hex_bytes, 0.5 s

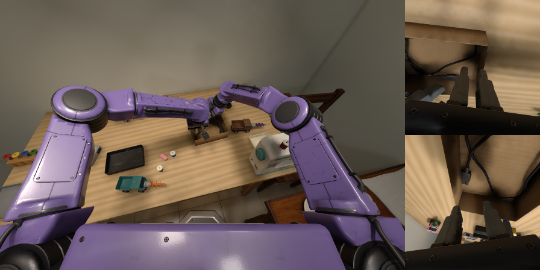R 4 565 511, -58 82 -5, 48 29 -83, 37. L -33 568 433, -10 96 27, -97 -4 -23, 17. Base. Head 0 55. Camera 1463, 0 82 57, 100 0 0

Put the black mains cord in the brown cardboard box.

8BC8AB3F484987B9FA4D2859C1D5918088B67FE4CC800800800800800
